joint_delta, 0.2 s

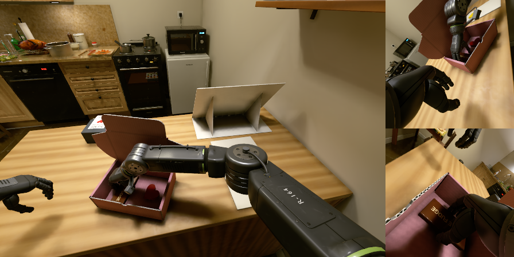R joints 74 -6 -94 70 73 -45 3, 459 228 862, 0 0 -100, 24 97 0, 55, tips 13 6 105, 17 73 106, 3 73 105, -10 73 102, -23 75 92. L joints 86 107 -93 121 104 -50 -28, 372 407 965, 0 -1 -100, -82 57 0, 30, tips 12 -18 104, 18 -61 106, 3 -61 105, -10 -61 103, -23 -63 91. Torso joints 714. Base. Head -4 39. Camera 138 -3 1395, 77 -5 -63, -7 -100 0

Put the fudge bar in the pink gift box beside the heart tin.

R518505512518506482510501t499500500i500500500m500501500r500501500l500500500 L500500500500500500500501t500500500i500500500m500500500r500500500l500500500 B500500500
